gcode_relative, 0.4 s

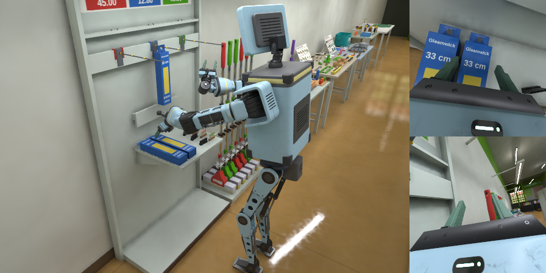R 575 -255 478, 27 -75 60, -94 -34 0, 60. L 672 172 86, 60 -1 -80, 0 -100 1, 83. Base. Camera -540 1418 961, 51 -73 -46, -82 -57 0

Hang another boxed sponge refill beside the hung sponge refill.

T2 G91 G1 X3.5 Y1.4 Z-3.3
